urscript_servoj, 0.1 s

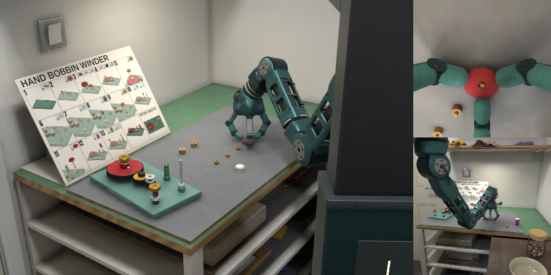R joints -25 26 103 23 -95 152, 484 237 15, 0 0 -100, -47 -88 0, 32, tips 0 -25 136, 21 12 136, -21 12 136. Torso joints 614. Base. Camera -954 266 664, 91 6 -40, 6 -100 -2
servoj([-0.4400, 0.4610, 1.7897, 0.3968, -1.6500, 2.6518])
rq_move(200)
set_thumb([0.000, -0.025, 0.136])
set_index([0.021, 0.012, 0.136])
set_middle([-0.021, 0.012, 0.136])
set_torso([0.614])
set_base([0.000, 0.000, 0.0000])

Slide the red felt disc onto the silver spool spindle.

servoj([-0.4402, 0.4537, 1.7830, 0.3961, -1.6380, 2.6467])
rq_move(226)
set_thumb([0.000, -0.020, 0.134])
set_index([0.015, 0.008, 0.133])
set_middle([-0.015, 0.009, 0.134])
set_torso([0.627])
